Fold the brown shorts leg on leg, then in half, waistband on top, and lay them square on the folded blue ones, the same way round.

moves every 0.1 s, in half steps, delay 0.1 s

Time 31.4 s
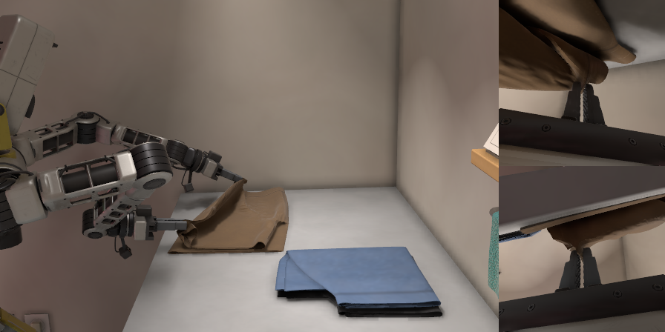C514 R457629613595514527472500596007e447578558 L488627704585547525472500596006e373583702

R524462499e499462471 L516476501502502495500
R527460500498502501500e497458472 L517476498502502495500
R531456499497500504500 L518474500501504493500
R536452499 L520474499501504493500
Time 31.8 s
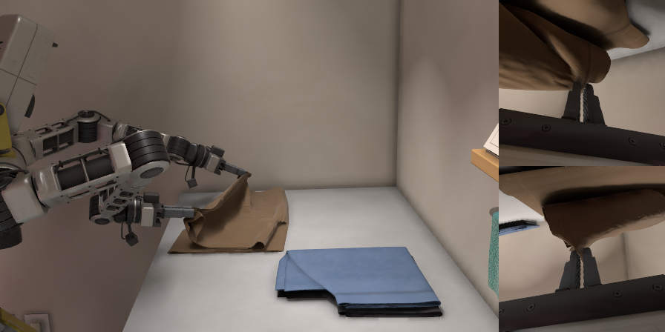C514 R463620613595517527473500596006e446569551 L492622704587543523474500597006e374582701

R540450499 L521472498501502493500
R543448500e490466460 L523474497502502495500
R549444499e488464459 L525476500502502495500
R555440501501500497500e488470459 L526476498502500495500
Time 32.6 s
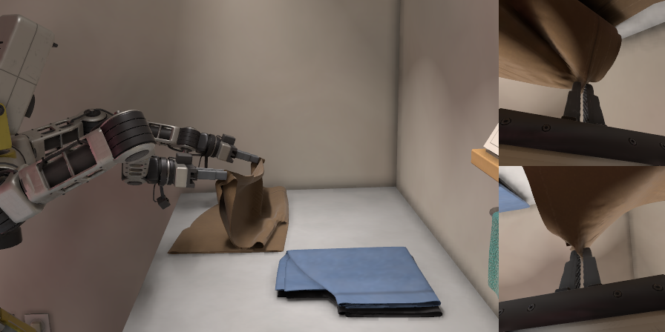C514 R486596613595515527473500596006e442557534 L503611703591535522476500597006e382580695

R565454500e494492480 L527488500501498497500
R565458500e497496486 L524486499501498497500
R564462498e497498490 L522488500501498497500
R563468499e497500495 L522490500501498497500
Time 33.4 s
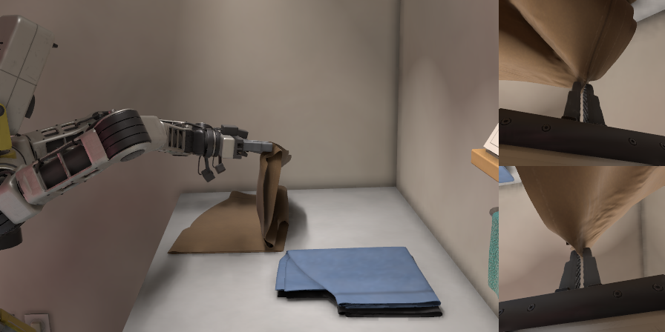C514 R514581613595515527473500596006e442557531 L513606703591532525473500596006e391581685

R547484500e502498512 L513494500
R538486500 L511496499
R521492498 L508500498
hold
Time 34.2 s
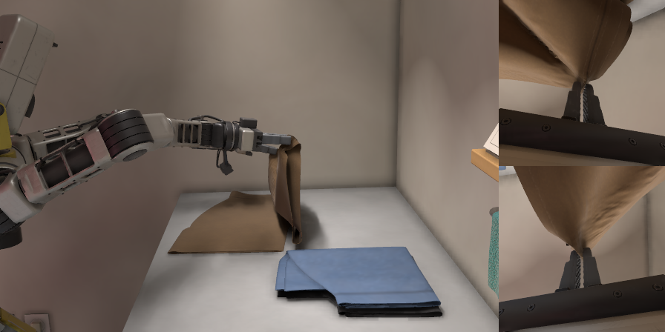C514 R522579613595515527473500596006e442557533 L515606702591531526473500596006e393582682

hold
hold
hold
hold
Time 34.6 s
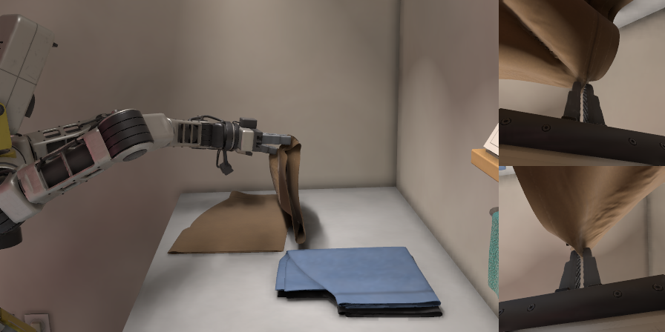C514 R522579613595515527473500596006e442557533 L515606702592531526473500596006e393582682

hold
hold
hold
hold
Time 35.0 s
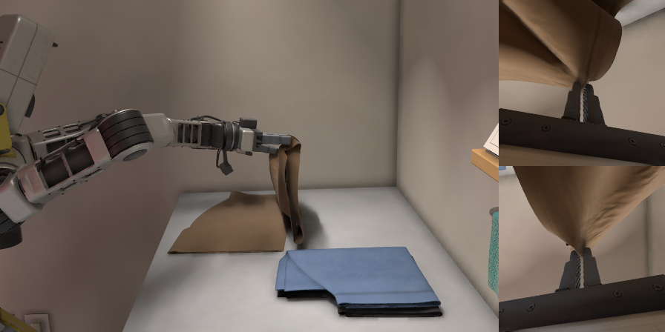C514 R522579613595515527473500596006e442557533 L515606702591531526473500596006e393582682

hold
hold
hold
hold
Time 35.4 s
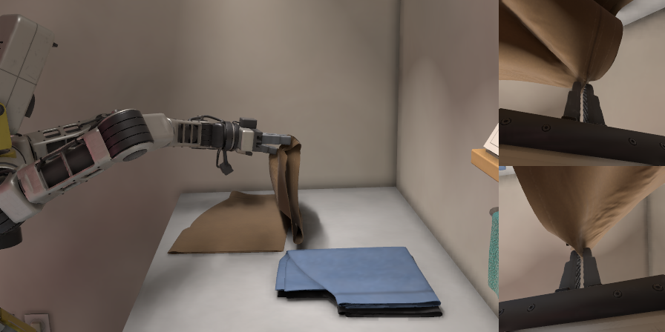C514 R522579613595515527473500596006e442557533 L515606702591531526473500596006e393582682

hold
hold
hold
hold
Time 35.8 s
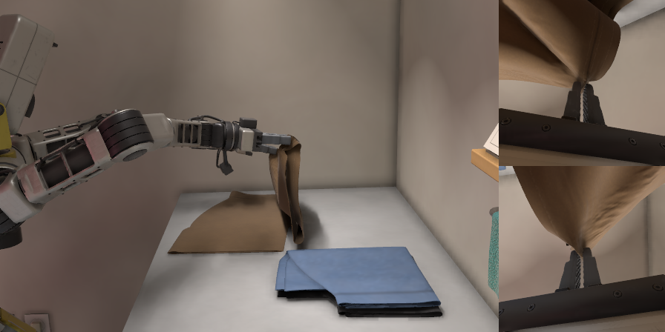C514 R522579613595515527473500596006e442557533 L515606702591531526473500596006e393582682

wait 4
R491510500 L494504501
R481522499 L489510501
R475530500500502500500 L486512503499500503500
R472532499 L485514501499502503500
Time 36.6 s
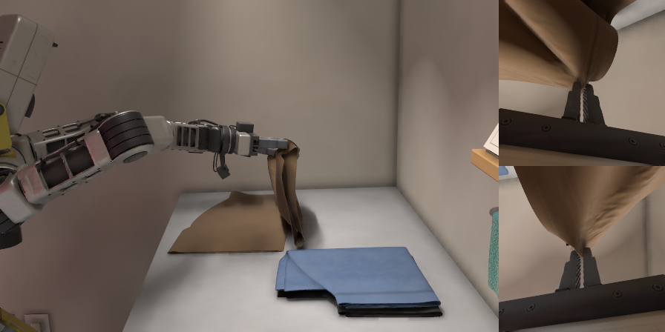C514 R518583613595515527473500596006e443559532 L513607703591532526473500596006e391582684

R470534498501502502500e500502500 L483516502
R468536499499502503500 L482518500498502501500e485496519
R464538501499502503500 L480518501499502503500
R462542500 L480518501
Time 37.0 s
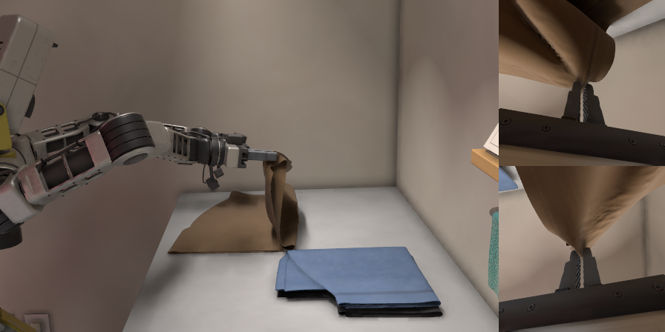C514 R511591613595516525474500597006e443559532 L509611703591533524474500597006e388581688

R461542498501504502500 L479522502499502503500
R459542499499504503500 L479520502
R455542501497502504500 L479518502499502503500
R454544499498502505500e504506512 L479520502
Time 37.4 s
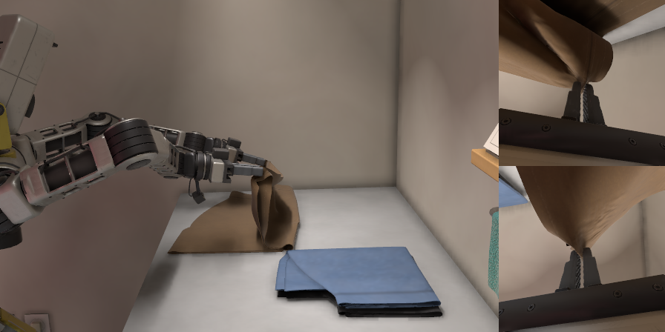C514 R502600613596518523476500597006e444562533 L505615703591535523476500597006e384582693

R454542499499502507500e501502515 L479520502499500503500
R453542500498502510500 L479520502499500503500
R453542500498504510500 L480520501500500504500
R453540500497504508500 L480520501
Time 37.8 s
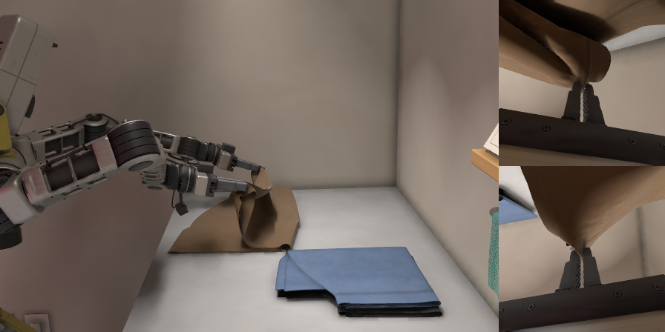C514 R492609612595524521478500598006e445564536 L500620703590537522476500597006e380584697

R453540500497502508500 L480518501499500503500
R454540499499502507500e504510521 L482518500497500504500
R456542498500504504500e505512527 L484518499498498505500
R456540498e505518531 L485518501
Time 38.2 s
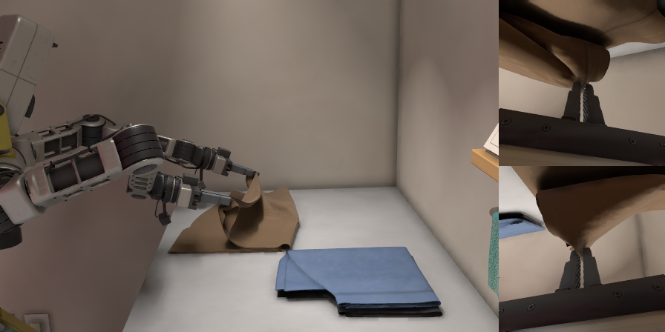C514 R482618612594529519480499598006e446566541 L496624703589540522475500597006e378585699

R458538497498504501500 L485518501500498504500
R461536498500504500500 L485516501498500505500
R466534500500504496500 L488512499498500505500
R472532499501502493500 L491512500
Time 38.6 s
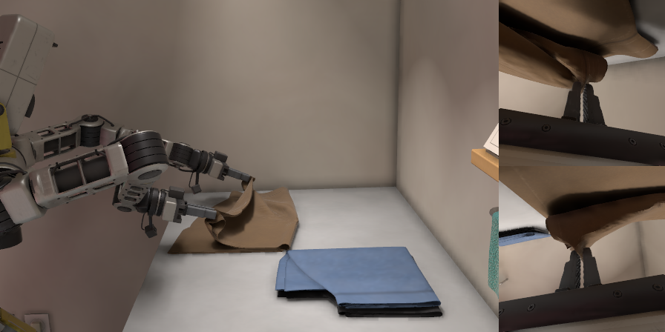C514 R473626612595528517483500598006e447572548 L493627704588543523475500597006e376585700

R477528499502500490500 L491514500499498503500
R481524499502500487500e501522529 L491512500499498503500
R486520498502500487500e498518530 L491508500499500503500
R488516499502500490500 L494508501499500503500
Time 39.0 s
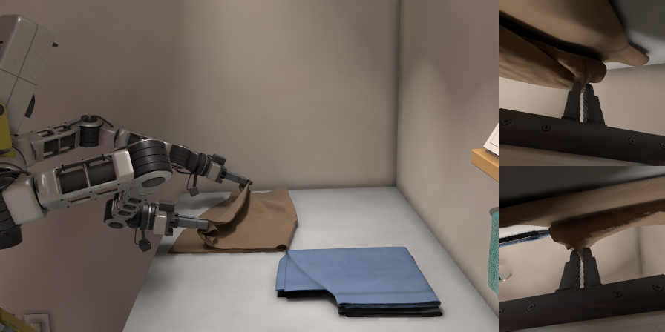C514 R469631611597519517483500598006e448577554 L491630704587545523474500597006e375585701

R493510499
L499502498
hold
hold
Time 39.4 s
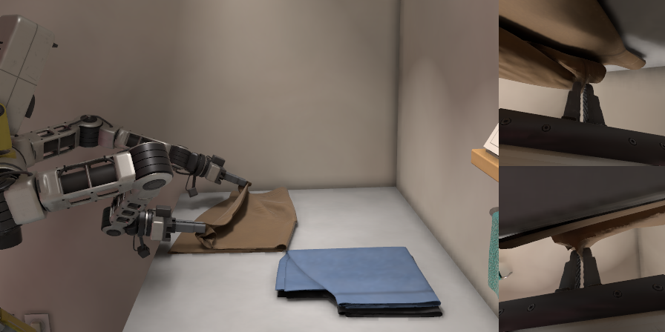C514 R468633611597517517483500598006e447578556 L491630703586545523474500597006e375586701

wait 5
R495500498 L498500501
R492500497 L496500502
R489502497 L495500503
R487502498 L495502503
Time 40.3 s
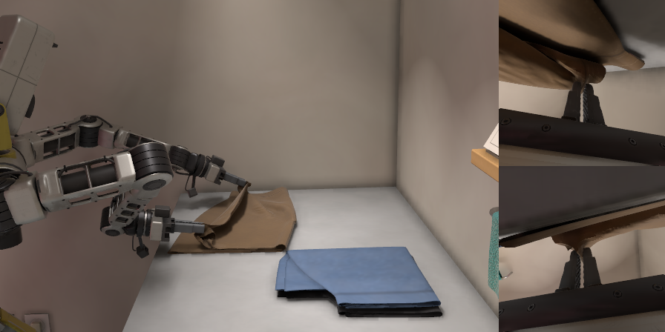C514 R467633611597517517483500598006e448579556 L490631704586545523474500597006e374586702

R487500498 L495502503
R490500498 L496502502501498502500
hold
L500500500500500500500
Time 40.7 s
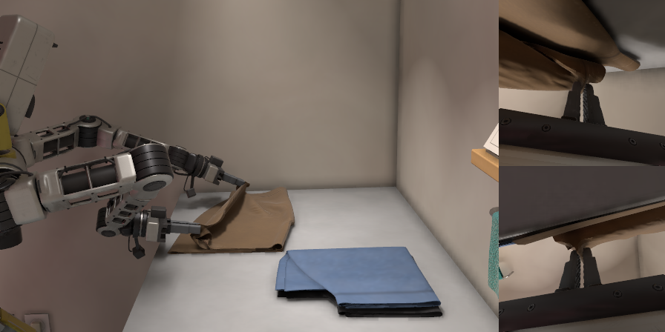C514 R465633611597518517483500598007e447579556 L489631704586546524474500596006e374585702

L499500503
hold
hold
hold
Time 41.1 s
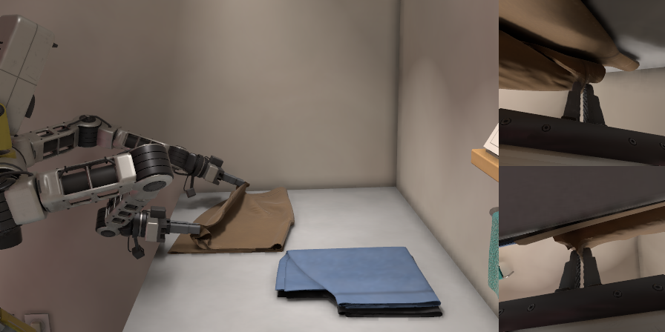C514 R465633611597517517483500598007e447579556 L489631704586546523474500597006e374586702

hold
R498500496499500498500 L501500502501500497500
R499500494500500496500
R498500492499500494500 L500500504500500496500
R500500491500502496500 L500498504502500495500
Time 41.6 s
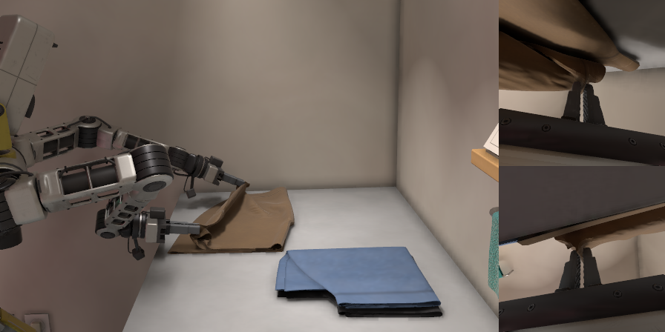C514 R465633610597515517482500598007e447580557 L490631704587544523474500597006e373587702

hold
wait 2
R499500498500500500500
R497500499500500500540 L499500503500498500540
R497500499499500503540 L497500504499498503540
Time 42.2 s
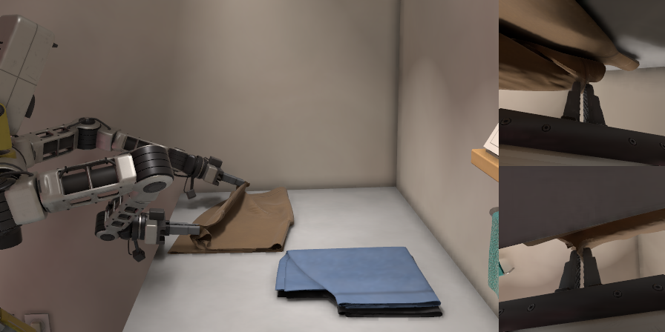C514 R465633609598514517483500599007e448580557 L489631705588542523474500597007e373588703

R494500501500498504538 L496500500499498503534
R488496499499496507500 L491496496498498505500
R480490497498496510500 L485492492497496511500
R473480496497496515500e500474482 L477480487495496516500
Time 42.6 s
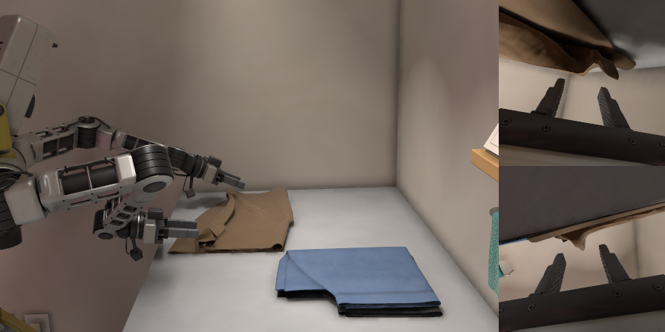C514 R463632609597518519481500598052e448579555 L488630705585546525472500596052e372584703

R464472496495496521500e498464479 L472470481495496521500
R459460494495496525500e496460471 L469458475493496522500
R461452493494496528500e495458460 L471452470491494523500
R470446495494496528500e488444455 L476446463492492524500
